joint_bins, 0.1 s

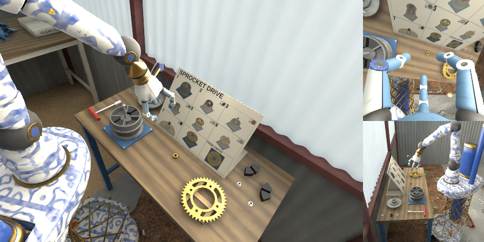R joints -3 1 -53 130 1 27 86, 320 -310 254, 23 -29 -93, -73 -69 3, 62, tips 0 -39 147, 34 19 147, -33 19 147. Torso joints 576. Base. Camera -207 -456 756, 69 8 -72, 19 -98 7

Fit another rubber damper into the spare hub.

128 127 128 128 128 128 128 112 128 128 128 128 128 128 128 128 128 128 134 123 131
